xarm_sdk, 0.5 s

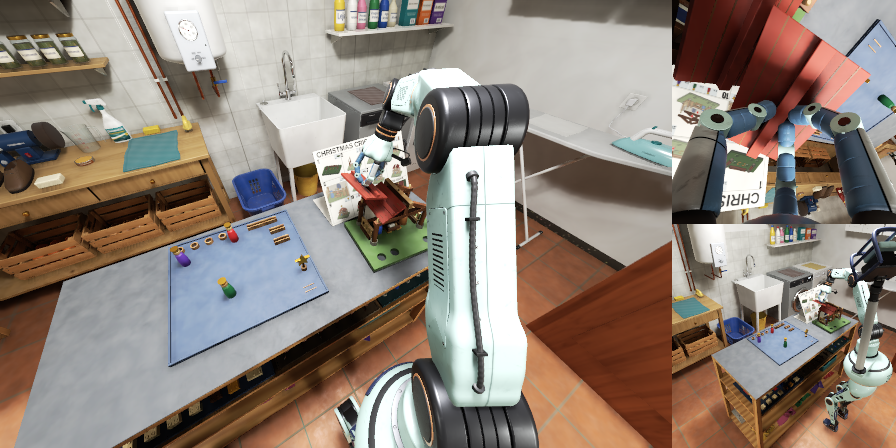R 523 -202 248, 6 29 -96, -1 96 29, 12, tips 0 -17 146, 9 8 144, -9 8 144. Base. Camera 41 171 684, 60 -33 -73, -48 -87 0
arm.set_servo_cartesian([522.6, -202.4, 247.7, 163.2, 3.4, 179.7])
arm.set_gripper_position(70)
arm.move_thumb(0.0, -17.5, 146.4)
arm.move_index(9.0, 8.2, 144.0)
arm.move_middle(-8.8, 8.2, 143.9)
base.move(0.0, 0.0, 0.0)

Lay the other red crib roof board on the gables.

arm.set_servo_cartesian([480.5, -330.3, 286.2, 158.6, 2.2, 175.6])
arm.set_gripper_position(0)
arm.move_thumb(0.0, -9.3, 142.6)
arm.move_index(6.2, 3.9, 142.0)
arm.move_middle(-6.0, 3.8, 141.9)
base.move(0.0, 0.1, 0.0)
